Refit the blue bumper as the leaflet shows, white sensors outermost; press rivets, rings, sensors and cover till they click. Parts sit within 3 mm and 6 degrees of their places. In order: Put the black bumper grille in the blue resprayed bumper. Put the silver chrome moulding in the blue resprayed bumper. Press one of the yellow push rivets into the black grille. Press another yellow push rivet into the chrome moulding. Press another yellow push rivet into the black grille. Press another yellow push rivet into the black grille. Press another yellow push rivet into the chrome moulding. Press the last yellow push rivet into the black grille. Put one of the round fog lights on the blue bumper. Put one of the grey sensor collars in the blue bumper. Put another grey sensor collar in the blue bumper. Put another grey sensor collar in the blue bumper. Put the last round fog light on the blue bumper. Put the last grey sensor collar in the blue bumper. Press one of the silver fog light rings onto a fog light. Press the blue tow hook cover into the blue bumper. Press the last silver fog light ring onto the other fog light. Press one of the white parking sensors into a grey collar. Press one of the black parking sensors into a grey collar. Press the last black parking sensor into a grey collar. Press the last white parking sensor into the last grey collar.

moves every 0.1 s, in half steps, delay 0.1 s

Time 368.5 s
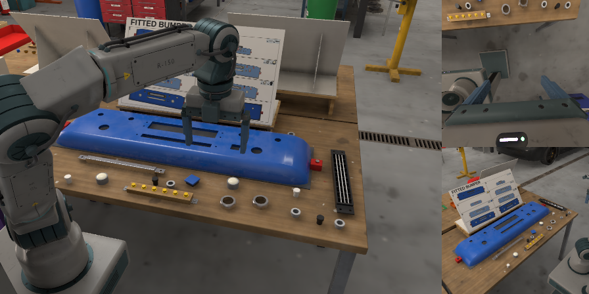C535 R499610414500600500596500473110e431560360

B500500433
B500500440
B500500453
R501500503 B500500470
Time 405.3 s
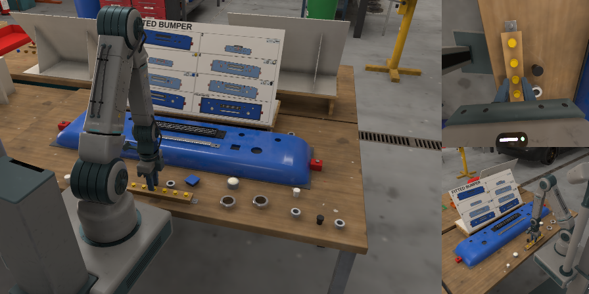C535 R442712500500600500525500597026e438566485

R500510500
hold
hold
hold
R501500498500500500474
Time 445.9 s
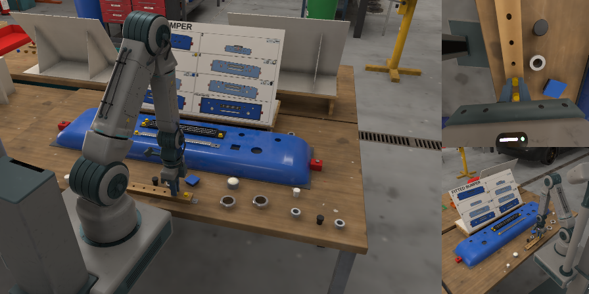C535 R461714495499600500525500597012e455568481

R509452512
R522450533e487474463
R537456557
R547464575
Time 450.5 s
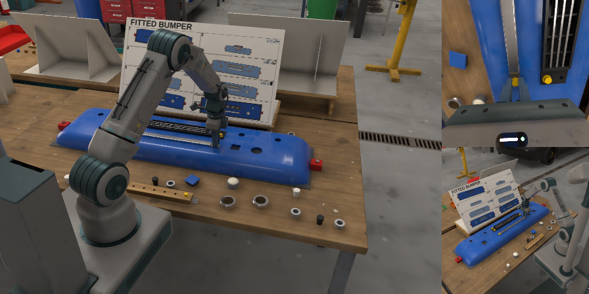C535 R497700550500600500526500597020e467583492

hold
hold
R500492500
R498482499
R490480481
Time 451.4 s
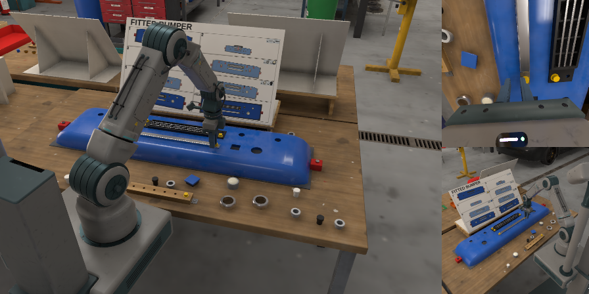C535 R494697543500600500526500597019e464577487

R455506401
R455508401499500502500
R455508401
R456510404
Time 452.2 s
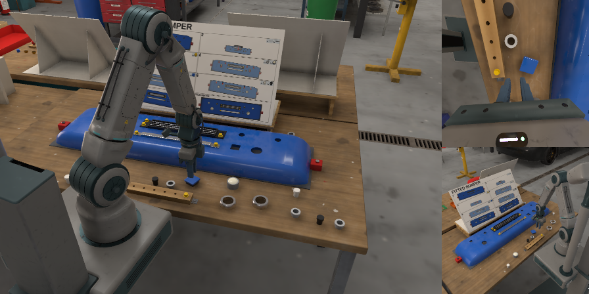C535 R475701503500600501525499597019e457563470

R482518455
R489516475
R496516491
hold
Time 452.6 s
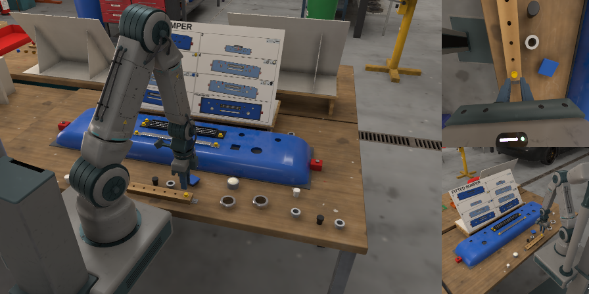C535 R471704493500600500526500597019e457562469

R500504500
R500500500
hold
hold
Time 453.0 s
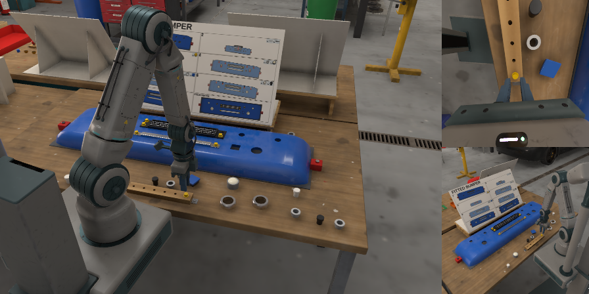C535 R471706493500600500525500597019e458563470

R500508500500500500506
R500518500
R500532500
R500538500
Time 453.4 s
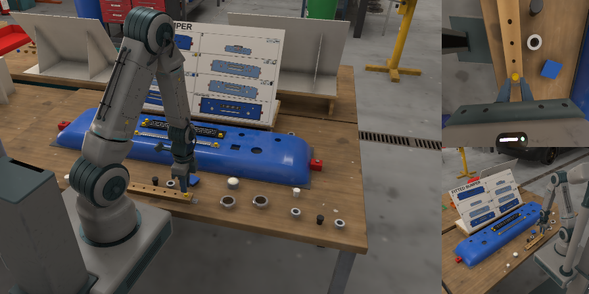C535 R471708493500600500525500597019e459564472

R500532500
R500522500
hold
hold
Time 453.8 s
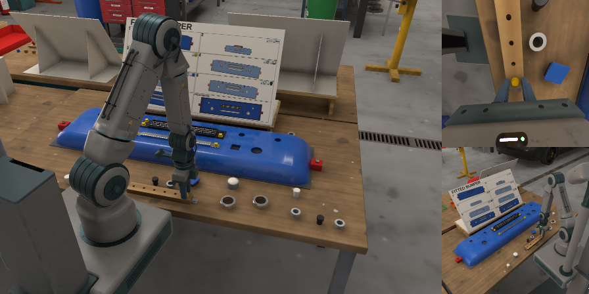C535 R471714493500600500526500597025e462569478

hold
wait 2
R500500500500500500474
hold
hold
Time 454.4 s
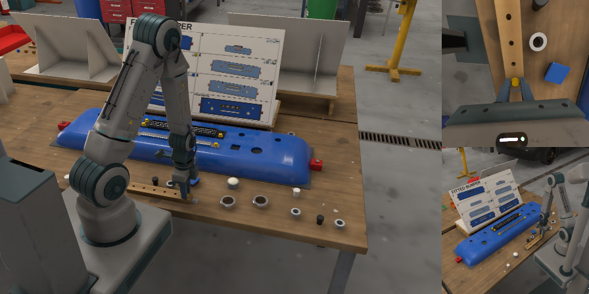C535 R471714493500600500526500597013e462569478

hold
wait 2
R500488500
R500474500
R502456508
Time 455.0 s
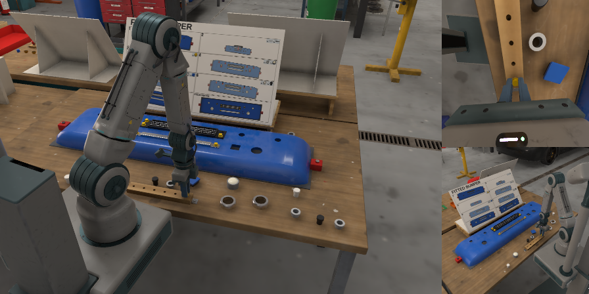C535 R471713493500600500526500597012e462569478

R507442520
R517434544e471466458
R524432564e473476471
R528434580e481486485
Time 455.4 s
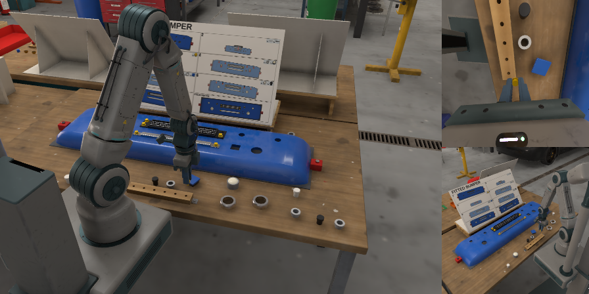C535 R473700499500600500526500597012e457562469

R529438583e487492495
R527448575502500501500
R523458561
R517472544
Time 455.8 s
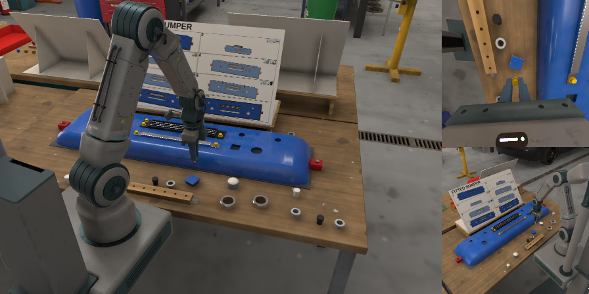C535 R479688515500600500526500597012e454560467

R509482526
R503492511
hold
hold
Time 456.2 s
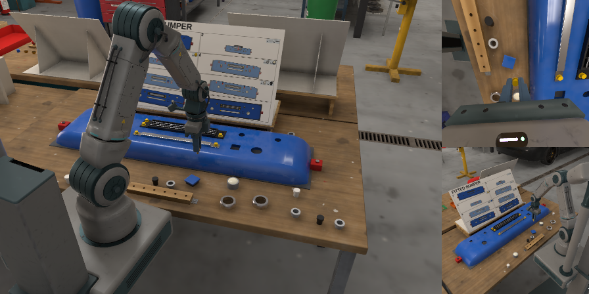C535 R481685520500600501526499597012e454560468

R500502500 B501500500
B508500500
B520500500
B535500500
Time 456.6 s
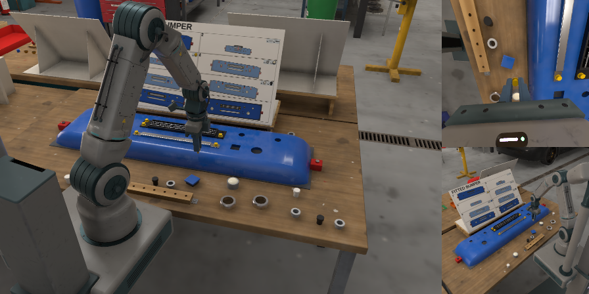C535 R481685521500600501525499597012e454560469

B548500499
B557500499
B561500499
B562500499
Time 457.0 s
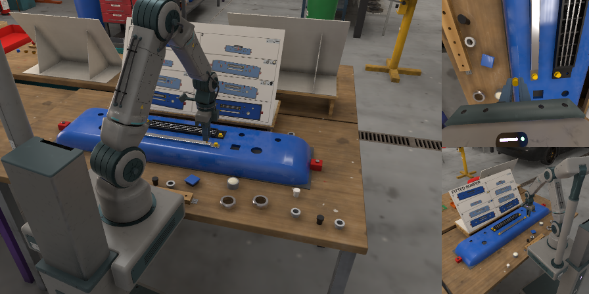C535 R488685537500600501525499597012e462560486

B559500499
B551500499
B540500500
B527500500
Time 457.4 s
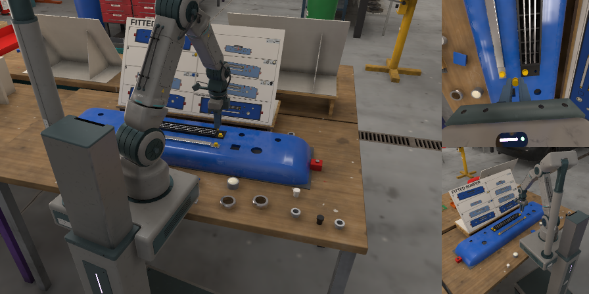C535 R499685562499600500525500597012e472561508

B513500500
hold
hold
hold
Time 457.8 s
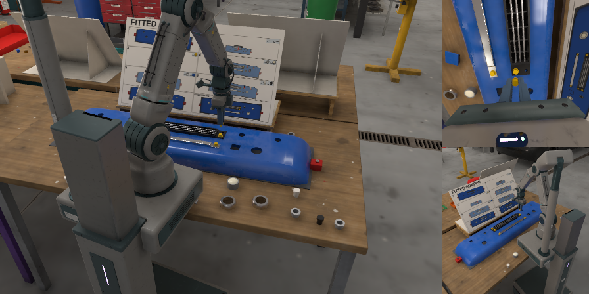C535 R502685566500600501526499597012e475561515

hold
hold
hold
R502506505 B500500500
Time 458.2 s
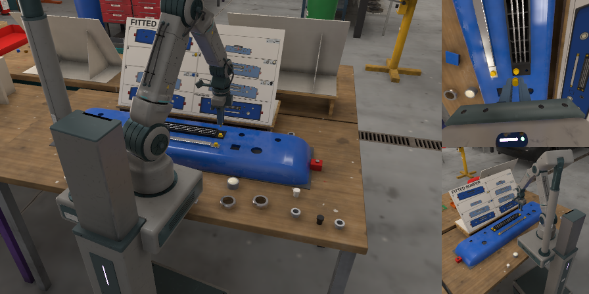C535 R501685566500600501526499597012e475560515

R504514514
R508524527
R510530535
R509532533
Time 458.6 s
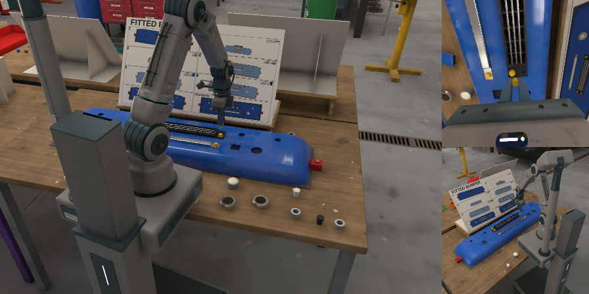C535 R502688570499600501526500597012e476563518

R507528525
R504520514501500498500
R502514505
R500508500
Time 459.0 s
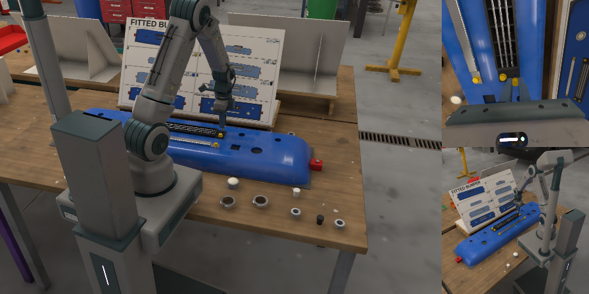C535 R504694575500600501526499597012e479567524

hold
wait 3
R500502500
R500506500497498501500
R500510500
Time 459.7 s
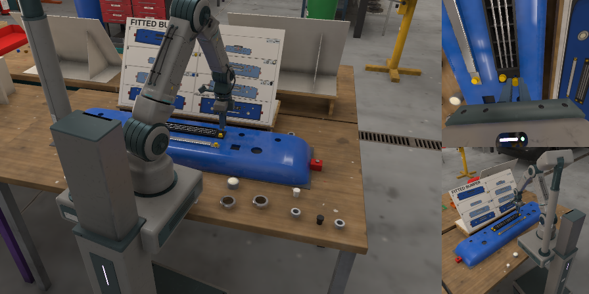C535 R504695575500600501526499597012e479568525

R500512500
R500512500
R500512500
R500512500
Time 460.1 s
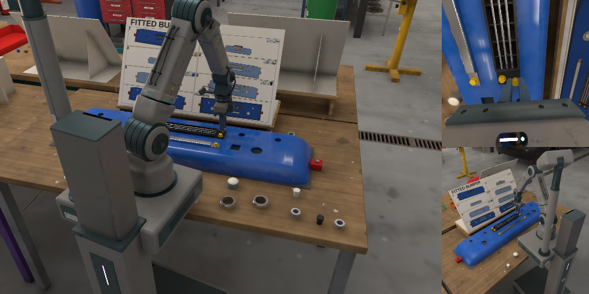C535 R504697575500600500525500597012e480569526

R503512499
R501512498
R500512500
R500512500
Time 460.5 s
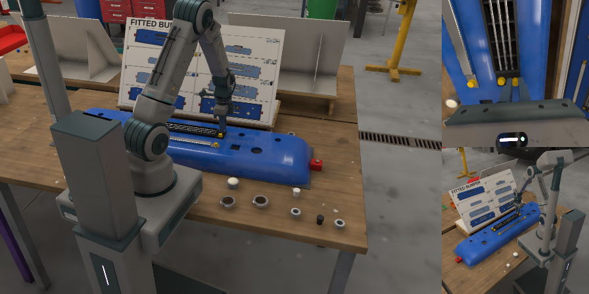C535 R504699575500600500525500597012e481570527

R503512499
R503516499
R503520499
R503522499
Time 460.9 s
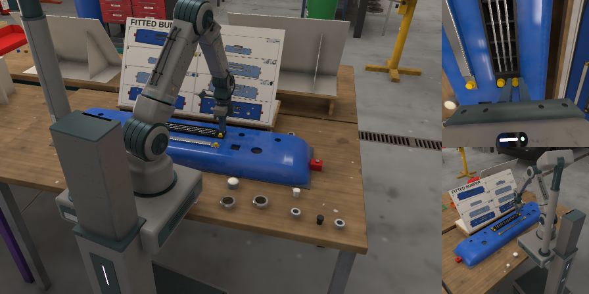C535 R503700575500600500525500597012e482571528

R502502501
R503502499
hold
hold
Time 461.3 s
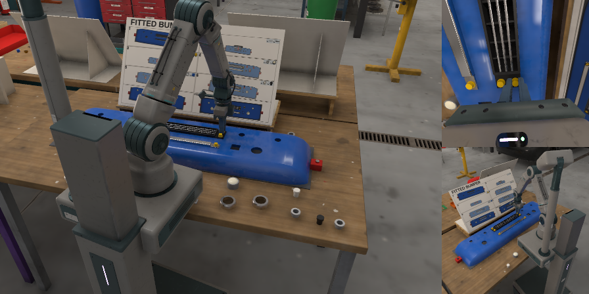C535 R503701575499600500525500597012e481571528

hold
hold
R500500500
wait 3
R500500500500500500510
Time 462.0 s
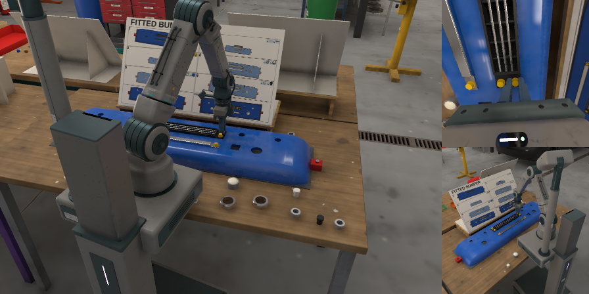C535 R503701575500600500525500597012e481571528

R500500500500500500507
hold
R501492498
R502480497500502500500
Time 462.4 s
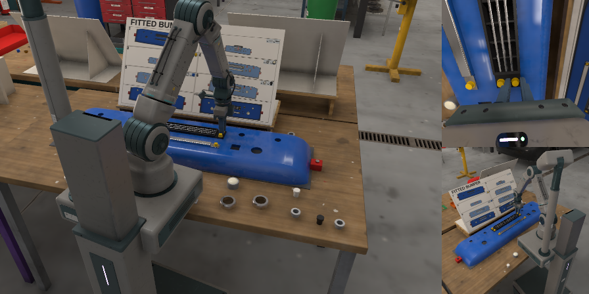C535 R503700575500600500525500597019e481571528

R505474480500508500500
R507476458500516500500
R512484431500526500500
R515492408500532500500
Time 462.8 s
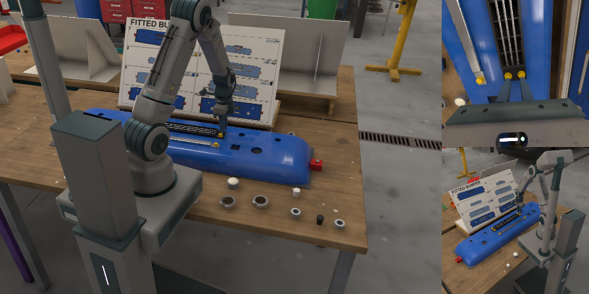C535 R504696569500600500533500595019e480567524

R516498394500536500500
R516502390500538500500
R515506389500538500500
R516508390500538500500
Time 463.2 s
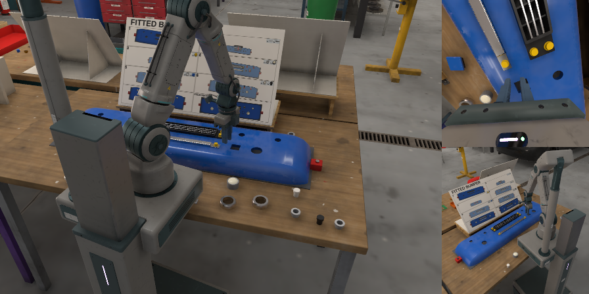C535 R508696547500600500556500583019e479562513

R516512390498536499500
R517514392498536499500
R514516402500534500500
R512518413500530500500
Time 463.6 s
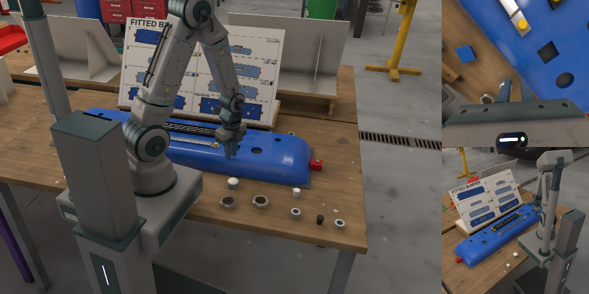C535 R511698524500600500576499565019e482559505

R512522431498524499500
R507526451498518499500
R504524472500512500500
R501518489
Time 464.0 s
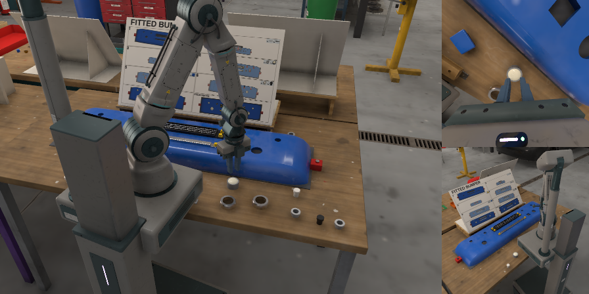C535 R513703511501600500586499552019e487560500

R501512498
R499506502
hold
hold
